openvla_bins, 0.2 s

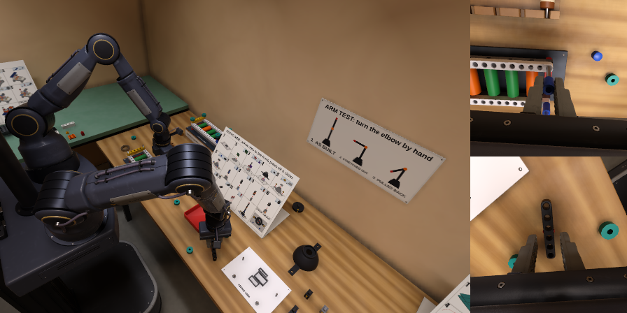R -81 330 963, -10 75 66, -98 6 -21, 30. L -318 33 1157, -10 75 66, 64 55 -54, 14. Base. Camera 930, 10 -75 -65

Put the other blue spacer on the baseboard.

127 136 134 128 128 128 69 127 136 135 128 128 128 0 128 128 128
